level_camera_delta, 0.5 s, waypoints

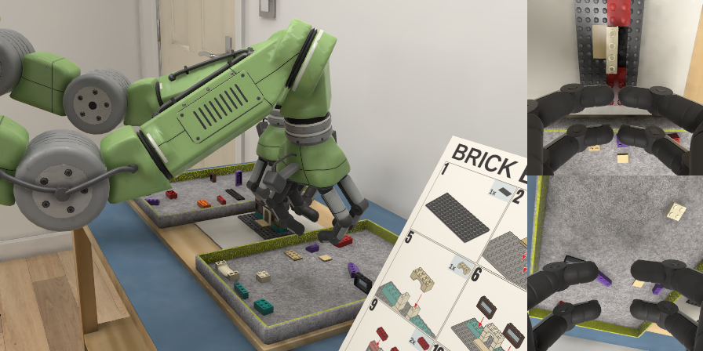R 81 324 752, 14 97 19, -79 -1 62, 24, tips 18 -20 131, 18 20 131, -18 20 131, -18 -20 131. L 39 360 935, 0 100 0, 89 0 45, 3, tips 18 10 130, 18 -9 131, -18 -9 131, -18 10 130. Base. Camera 425, 0 31 95, 100 -1 0

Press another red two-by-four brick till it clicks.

R500500499500500500501t500500500i500500500m500500501r500500500 L495527500500500500498t501497499i500506498m500507498r500495499 B500500500
